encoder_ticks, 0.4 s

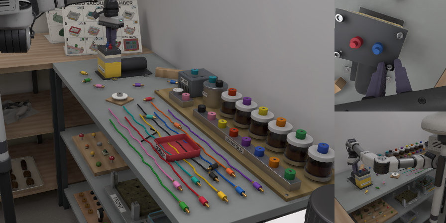R joints -70 94 83 84 87 97 145, 752 270 140, 0 0 -100, -36 93 0, 15. Torso joints 658. Base. Camera -174 -1436 680, 54 73 -41, 82 -58 5
1256,3115,2994,2998,3036,3153,3695,15,658,0,0,2048

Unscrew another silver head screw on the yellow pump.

1256,3114,2994,3000,3036,3153,3693,0,658,0,0,2048
